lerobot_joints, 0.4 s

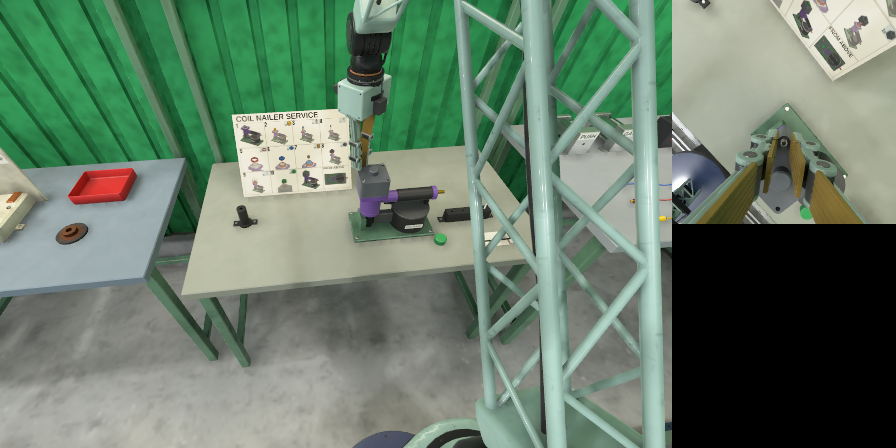R joints -2 37 99 0 44 141, 816 28 260, 0 0 -100, 66 -75 0, 18. Torso joints 146. Camera 59 200 815, 67 -9 -73, -13 -99 0
{"j1.pos": -2.1, "j2.pos": 37.1, "j3.pos": 98.9, "j4.pos": -0.3, "j5.pos": 44.1, "j6.pos": 140.7, "grip.pos": 10, "t1.pos": 146.4}

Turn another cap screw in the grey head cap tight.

{"j1.pos": -2.1, "j2.pos": 37.0, "j3.pos": 99.0, "j4.pos": -0.3, "j5.pos": 43.8, "j6.pos": 102.8, "grip.pos": 10, "t1.pos": 146.4}
